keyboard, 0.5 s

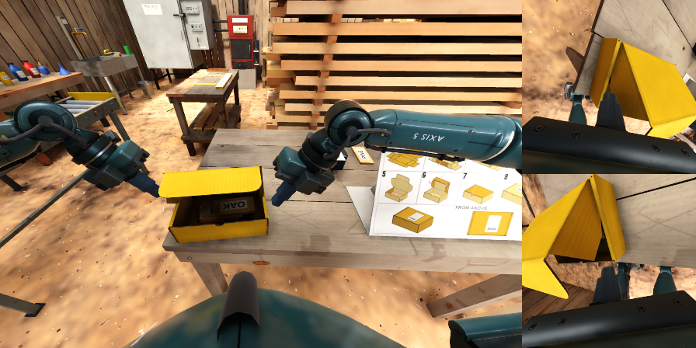R 38 307 261, -48 88 -2, 88 48 5, 0. L -252 308 288, 46 88 8, 87 -47 15, 0. Base. Camera 450, 0 66 75, 100 0 0

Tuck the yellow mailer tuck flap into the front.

R> a85 r37 s43 q3 L> d47 r10 w83 e3
